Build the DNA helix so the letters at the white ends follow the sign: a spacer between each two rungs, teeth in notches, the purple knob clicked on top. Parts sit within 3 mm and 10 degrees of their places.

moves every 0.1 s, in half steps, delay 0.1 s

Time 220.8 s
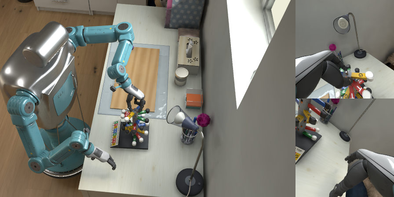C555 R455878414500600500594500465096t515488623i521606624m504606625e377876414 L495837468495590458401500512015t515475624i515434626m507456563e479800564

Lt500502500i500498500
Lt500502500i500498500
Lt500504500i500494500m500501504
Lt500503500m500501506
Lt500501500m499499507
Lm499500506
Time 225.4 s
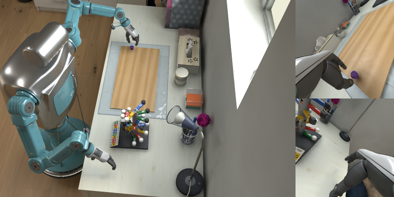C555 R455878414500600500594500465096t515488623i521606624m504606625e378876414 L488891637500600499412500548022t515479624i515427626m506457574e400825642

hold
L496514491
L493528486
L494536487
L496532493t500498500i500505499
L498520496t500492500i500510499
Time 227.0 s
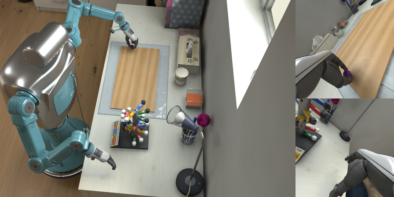C555 R455878414500600500594500465096t515488623i521606624m504606625e378876414 L487896634500600500412500548010t515471624i516437624m506456569e399825642

L512436443e501480502
L517442418m500500497e513480503
L520450401
L520452396
L519454397m500499498
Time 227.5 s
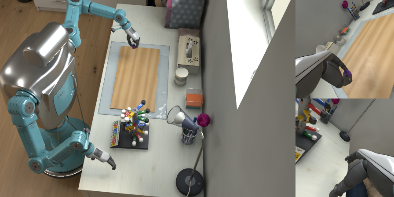C555 R455878414500600500594500465096t515488623i521606624m504606625e378876414 L490880618500600500412500548010t515471624i516437624m506456565e400820643

L518456395
L519456393e557496499
L517454394e563498496
L516454396e572494491
L513456395e580490485
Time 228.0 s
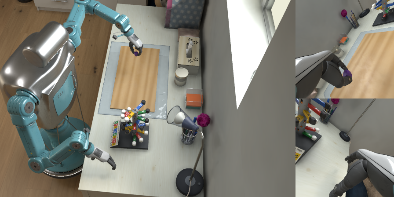C555 R455877414500600500594500465096t515488623i521606624m504606625e377875414 L495868591500600500412500548010t515471624i516437624m506455563e414817643

L515454395
L512454394t503482495
L510454395
L509454395
L506454394
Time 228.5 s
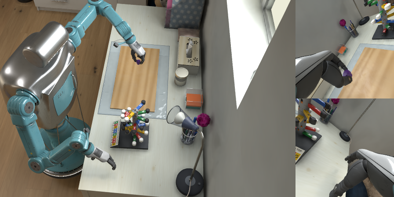C555 R455878414500600500594500465096t515488623i521606624m504606625e377876414 L498857563500600500412500548010t516471624i516436625m506455563e437813636

L505454393
L503454394e588462425
L503454394
L500454395
L497456394
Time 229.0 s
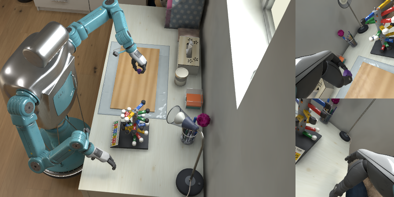C555 R455878414500600500594500465096t515488623i521606624m504606625e378876414 L499844536500600500412500548010t516471624i516436625m506455563e460805619

L494456394
L493456394e544456400
L493454394
L493454394
L492458393
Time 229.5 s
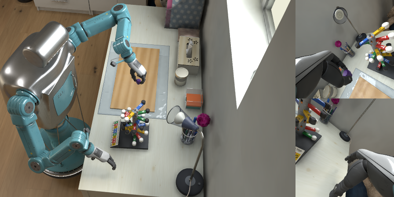C555 R455877414500600500594500465096t515488623i521606624m504606625e377875414 L498833508500600500412500548010t516471624i516436625m506455563e473794593

L492460393
L494466394e501468397
L498478396
L501492411
L502502432
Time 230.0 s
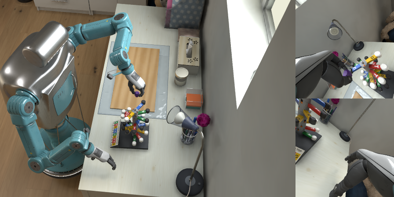C555 R455877414500600500594500465096t515488623i521606624m504606625e377875414 L496823481500600500412500548010t516471624i516436625m506455563e476787565

L502502459
hold
L501500497
hold
hold
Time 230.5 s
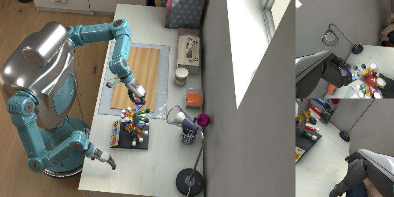C555 R455878414500600500594500465096t515488623i521606624m504606625e377875414 L496824471500600500412500548010t516471624i516436625m506455563e475787556

L495506494
L490512485
L488516481
L489516483
L493518490
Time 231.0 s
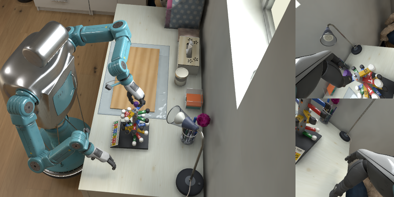C555 R455878414500600500594500465096t515488623i521606624m504606625e377875414 L495826468500600500412500548010t516471624i516436625m506455563e475788553

L496518496
L499516498
L499514498
L500512500t504483495
L500512500
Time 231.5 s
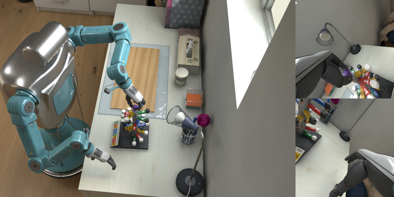C555 R455878414500600500594500465096t515488623i521606624m504606625e377875414 L494830467500600500412500548010t516471624i516436625m506455563e475790552

hold
hold
hold
L498504501t502479493i502520493
L500510500t504467485i505531485
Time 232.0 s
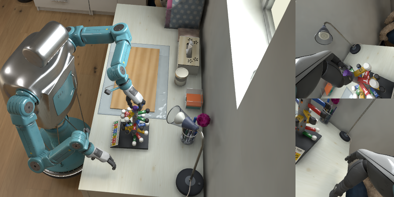C555 R455878414500600500594500465096t515488623i521606624m504606625e377875414 L494832467500600500412500548010t517471624i516436625m506455563e475791552

L499516498t504464483i506534483
L499520498t504463483i507536482e501502502
L500524500
L500528500
L500534500t504464483
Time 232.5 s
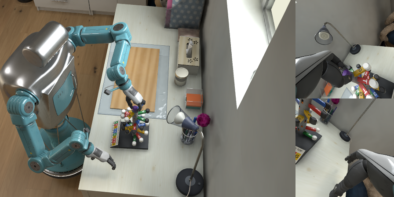C555 R455878414500600500594500465096t515488623i521606624m504606625e377876414 L494832467501600499412502548008t516469623i516436624m506455563e475790553

L500538500
hold
hold
hold
L501528502
L503520501
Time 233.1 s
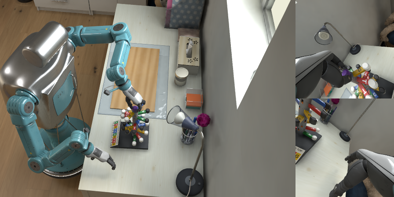C555 R455877414500600500594500465096t515488623i521606624m504606625e377876414 L493833466501600498412502548008t515469623i516436624m506455563e475791553

L503512501
L501506502
L501500502
L501494502
L501494502
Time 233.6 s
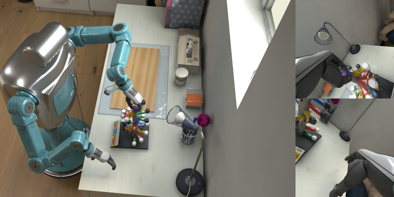C555 R455878414500600500594500465096t515488623i521606624m504606625e378876414 L494832466500600499412501548008t515469623i516436625m506455563e475790552

Lt504468485i506533484
Lt504464482i506536481
hold
hold
L500500500
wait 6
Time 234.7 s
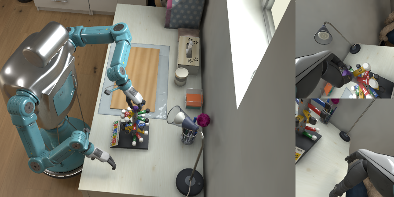C555 R455878414500600500594500465096t515488623i521606624m504606625e378876414 L494832467500600499412500548008t515469623i515436625m506455563e475790552

hold
Lt503474490i504527489
Lt501492498i501508498
Lt500501500i501500500
Lt500501500i501499500
Lt500501500i501499500
Lt500501500i500498500
Lt500507500i500494500m500501502
Lt500509500i500492500m500501506
Lt500507500i499495500
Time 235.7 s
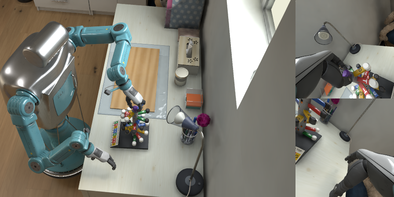C555 R455878414500600500594500465096t515488623i521606624m504606625e378876414 L494832467500600500412500548015t515473624i516432625m506456563e475790552

Lt500503500i499499500m500500506
L500496500m500500506
L500480500t500499500
L497460504t500503500i500496500
L490450512t500509500i500490500
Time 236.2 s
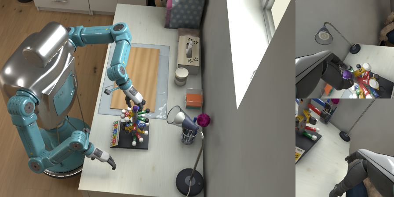C555 R455878414500600500594500465096t515488623i521606624m504606625e378876414 L494831467500600500412500548023t515480624i515427625m506457573e475790552

L478450524t500510500i500490500m500500501
L466464539
L454476552
L449488559e500484554
L447490560e496482551
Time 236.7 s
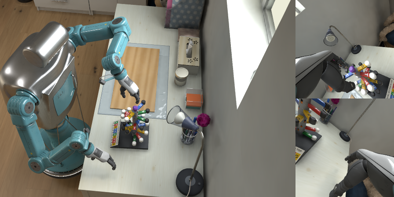C555 R455878414500600500594500465096t515488623i521606624m504606625e377876414 L487820474500600499412501548037t515489624i515417625m506457574e474785559

L447492560e494484547
L448494557
L459494547
L470496535
L486498518
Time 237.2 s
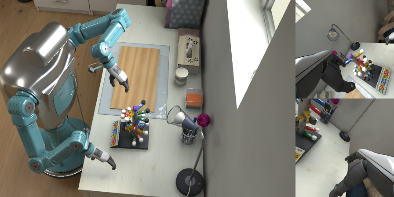C555 R455878414500600500594500465096t515488623i521606624m504606625e378876414 L474818489501600499412501548038t515490624i515417625m506457574e473781571

L496500504
hold
hold
hold
hold
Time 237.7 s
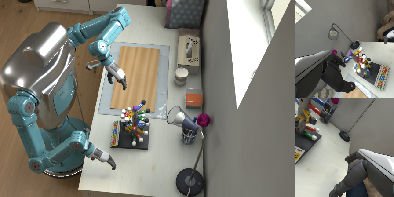C555 R455878414500600500594500465096t515488623i521606624m504606625e378876414 L472818491500600500412500548038t515490624i515417625m506457574e473781573

hold
hold
hold
hold
hold
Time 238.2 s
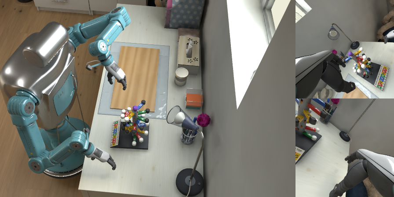C555 R455878414500600500594500465096t515488623i521606624m504606625e378876414 L472818491500600500412500548038t515490624i515417625m506457574e473781573

done
